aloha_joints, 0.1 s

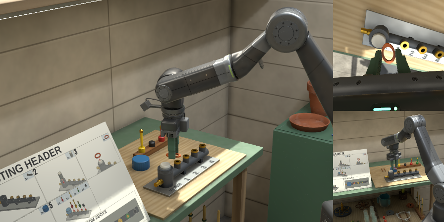R joints 23 47 66 0 68 0, 581 -292 119, -1 -1 -100, -38 -92 1, 27. Torso joints 474. Camera 792 1131 796, -12 -93 -35, -99 14 -1
[0.398, 0.814, 1.146, -0.008, 1.185, 0.000, 0.25, 0.474]

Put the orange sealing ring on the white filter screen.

[0.369, 0.851, 1.097, -0.003, 1.187, -0.008, 0.24, 0.474]
